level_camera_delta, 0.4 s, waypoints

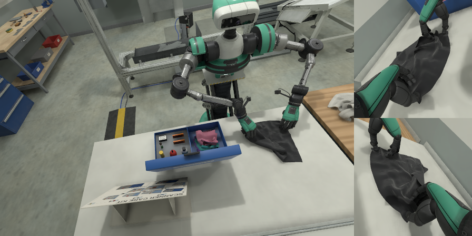R 311 906 549, 0 100 -1, 65 -1 -76, 29, tips 14 23 124, 21 67 125, 4 67 125, -13 67 122, -28 69 109. L 527 905 587, -1 100 -1, 46 2 89, 25, tips 14 -27 125, 21 -67 125, 4 -66 126, -13 -67 122, -27 -68 109. Base. Camera 1781, -11 78 61, 99 14 0

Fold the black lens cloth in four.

R500503499500500500478t502514497i499490498m500493498r500491500l501491500 L500502499500500500477t502487496i499511498m500508498r500509500l500509500 B500500500
